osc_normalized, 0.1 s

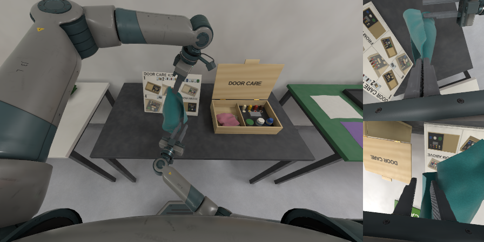R 570 -8 158, 91 -41 0, 41 91 0, 29. L 614 29 381, 12 32 -94, -94 35 0, 3. Base. Head 0 52. Camera 131 1 769, 61 0 -79, 0 -100 0

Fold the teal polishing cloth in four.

[0.025, -0.006, 0.000, 0.000, 0.000, 0.000, 0.54, 0.000, 0.000, 0.000, 0.000, 0.000, 0.000, 0.94, 0.000, 0.000, 0.000, 0.000, 0.000]
